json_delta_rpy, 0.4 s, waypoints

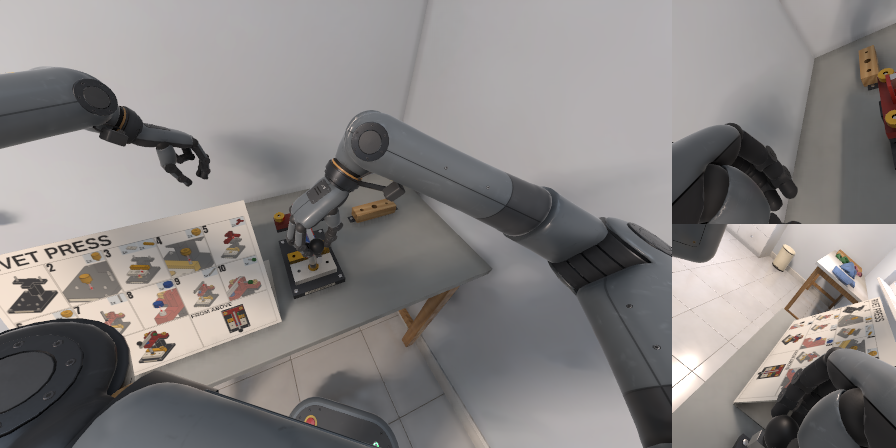R 391 121 984, 0 -1 -100, -61 79 0, 24, tips 16 27 123, 25 68 124, 6 67 124, -13 40 62. L 482 451 1031, 0 0 -100, -94 33 0, 19, tips 17 -29 123, 25 -65 124, 6 -65 125, -13 -40 66. Base. Head 14 46. Camera 129 19 1334, 67 17 -72, 24 -97 0

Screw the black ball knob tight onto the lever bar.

{"right": {"position": {"x": -2.4, "y": 1.5, "z": 0.0}, "rotation": {"roll": 0.5, "pitch": -0.1, "yaw": -48.2}, "grip": 0.10, "thumb": {"thumb_x": 1.3, "thumb_y": 5.9, "thumb_z": -0.9}, "index": {"index_x": 0.0, "index_y": -3.6, "index_z": -1.0}, "middle": {"middle_x": 0.0, "middle_y": -2.8, "middle_z": -1.0}, "ring": {"ring_x": 0.0, "ring_y": 0.5, "ring_z": -3.8}}, "left": {"position": {"x": 0.5, "y": 0.2, "z": 0.4}, "rotation": {"roll": 0.0, "pitch": -0.1, "yaw": -0.5}, "thumb": {"thumb_x": 0.4, "thumb_y": -0.4, "thumb_z": 0.0}, "index": {"index_x": -0.1, "index_y": -0.1, "index_z": 0.0}, "middle": {"middle_x": 0.0, "middle_y": 0.4, "middle_z": 0.1}, "ring": {"ring_x": -0.1, "ring_y": -0.4, "ring_z": -0.3}}}
